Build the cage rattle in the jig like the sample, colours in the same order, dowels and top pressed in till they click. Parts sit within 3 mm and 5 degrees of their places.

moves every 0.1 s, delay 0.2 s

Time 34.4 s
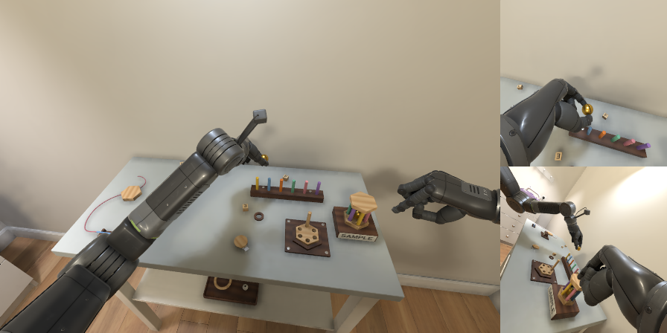C540 R574594325449580532433439543000t521544580i517546624m506544574r491533567l478538560e627592228 L507599373560576526539500408011t515471624i515435626m506457569r490459561l479460556e430600298 E508531

R484501500500501499500 L523501452499498501500
R485500500 L524501452499498501500
R485500500 L523501451e521509495
R486501500499500500500 L523500452499499501500e522507496
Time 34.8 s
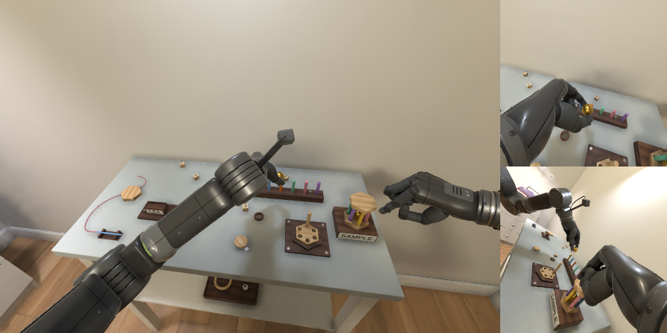C540 R568595325450580533433440543000t521544580i517546624m506544574r491533567l478538560e626593229 L517600354558576527542500409011t515471624i515435626m506457569r490459561l479460556e435605295 E508531

R486501500 L523501452499498501500e525507495
R488500500 L522505455e526508493
R489500499 L520510459500498501500e523510490
R490500499 L515519471e514512488
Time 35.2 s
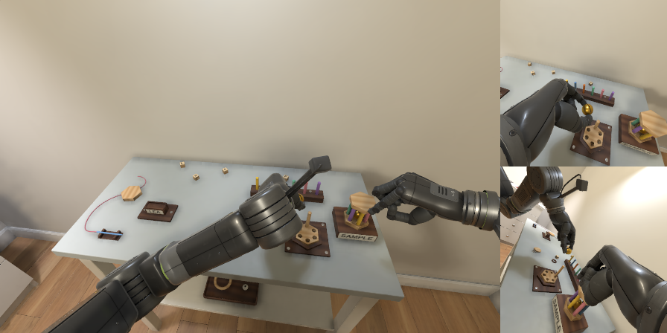C540 R563596325450580532433441544000t521544580i517546624m506544574r491533567l478538560e625594231 L526600335557577528544500410011t515471624i515435626m506457569r490459561l479460556e444609293 E508531

R490500500500500499500 L510527484e503512488
R491501500 L504533496499500500500e494513488
R492500500 L501532502e490511489
R494499500 L499528504e490509491
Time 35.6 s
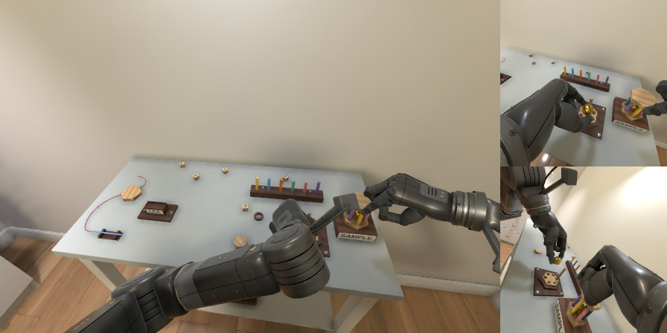C540 R559597326450581532432441544000t521544580i517546624m506544574r491533567l478538560e624595232 L532609325556578529546501411011t515471624i515435626m506457569r490459561l479460556e449613289 E508531

R495499499 L500523502e492507493
R496499499 L499518501
R497499499 L499512501
L499506500
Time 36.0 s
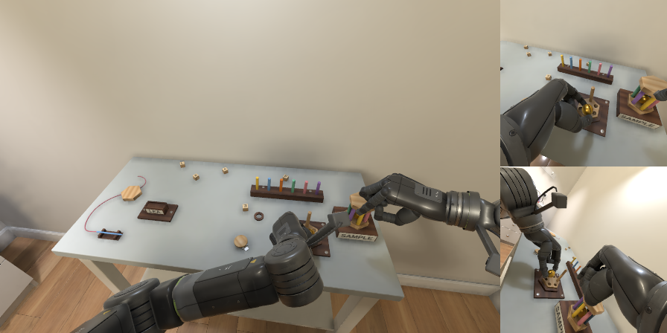C540 R557597326451581532432441544000t521544580i517546624m506544574r491533567l478538560e624595233 L532620326556578529546500411011t515471624i515435626m506457569r490459561l479460556e446617285 E508531

R498499499
hold
hold
hold
hold
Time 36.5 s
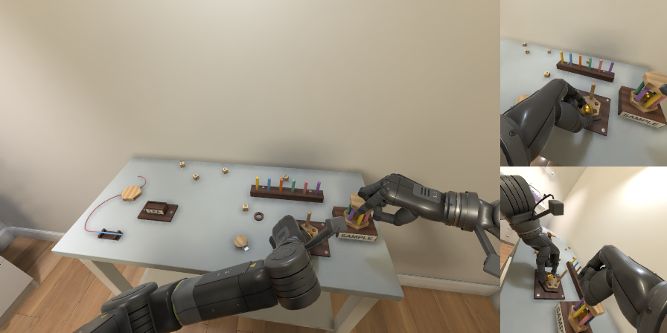C540 R557597326450581532432441544000t521544580i517546624m506544574r491533567l478538560e624595233 L532623327556578529546500411011t515471624i515435626m506457569r490459561l479460556e445618283 E508531

hold
R499500499 L499499499t500498499i501503499
R499501498 L498500498t499500500i500501500
R499502498 Lt500501500i500499500
R499501498 Lt500501500i499498500
R499502498 L499497499t501502500i500497500
R499502497 L499495499t500503500i500497500
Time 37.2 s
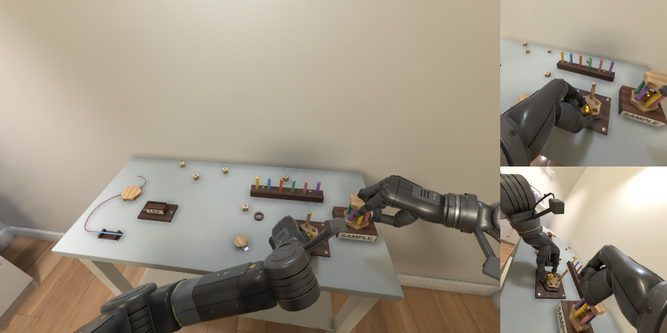C540 R557598325451581532432441544000t521544580i517546624m506544574r491533567l478538560e624595233 L532623326556578529546500411013t515473625i515434626m506457569r490459561l479460556e444618283 E508531

R499502497 L499488499t500508500i500492500m500500502r500500502l500500502
R499502497 L499480500t500512500i500488500
R499502498 L500469500t500511500m500500502e510489512
R499502498 L501461501m500500504r500500502l500500502e514484515
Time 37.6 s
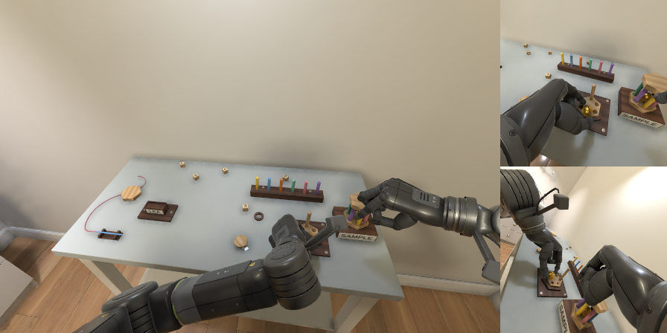C540 R557599325450581532432441544000t521544580i517546624m506544574r491533567l478538560e624596232 L532620326556578529546500411021t515478625i515427626m506457570r490459562l479460557e445618284 E508531

R499501498500500499500 L500459503e515483516
R499502498 L500463504r500500502e515484514
R498501498 L499477503
L500489501
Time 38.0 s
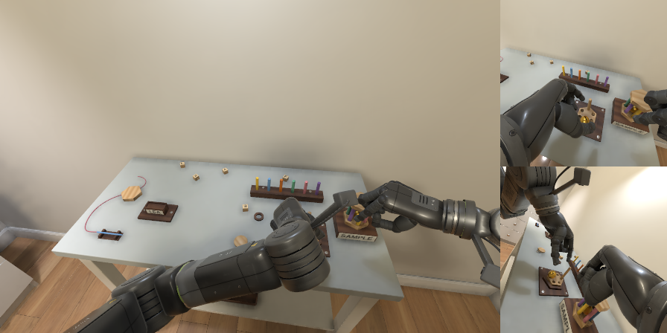C540 R557600324451581532432441544000t521544580i517546624m506544574r491533567l478538560e624596231 L532606327556578529546500411034t515487625i515420626m506457574r490459565l479461559e450613289 E508531

hold
hold
hold
R499499500 L494499508t500494500i500505500
R497499501 L489499518t500489500i500511500
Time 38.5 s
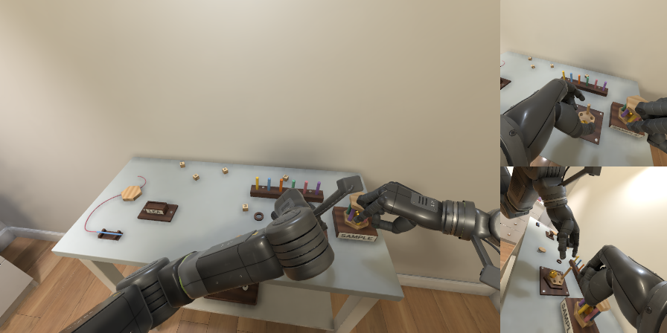C540 R556601324451581532432442544000t521544580i517546624m506544574r491533567l478538560e624596231 L532602328556578529546500411034t515487625i515420626m506457574r490459566l479460559e452610291 E508531

R496500502 L483499531500499501500t500488500i500512500
R495500502 L479499539501499502500t500489500i500507500
R494500502 L476499545501499503500t500496500i500506500e479489510
R493500502 L475500547501499503500t500496500e479487510
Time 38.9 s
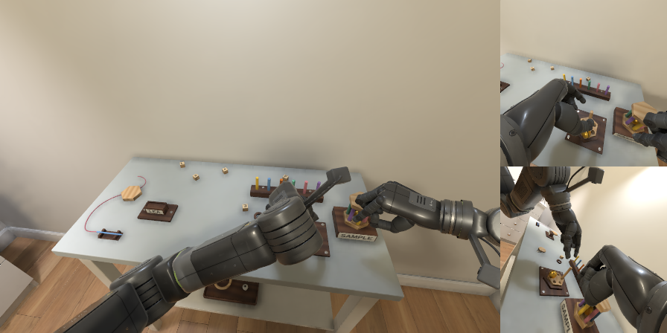C540 R556601324451581532432442544000t521544580i517546624m506544574r491533567l478538560e624596232 L529602335555578529546500411020t515478625i515429626m506457574r490459566l479460559e449609292 E508531

R493500503 L474500548501498502500t501491498i501512497m500500499e482487509
R494500503499500499500 L475501546501498502500t500498500i500502500m500500501e485489508
R494500502 L476504544501498502500m500500501
R495500502 L479510539501499502500i499496501m500500501
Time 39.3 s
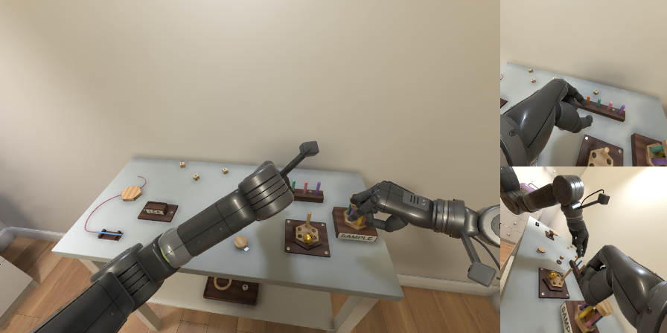C540 R554602326451581532432442544000t521544580i517546624m506544574r491533567l478538560e623597233 L519603354552580530547503412009t515471624i516436625m506457574r490459566l479460559e441605296 E508531

R495499501 L485518526
R496499501 L492524513501500501500
R497499500 L497522503
R498500500 L499517500
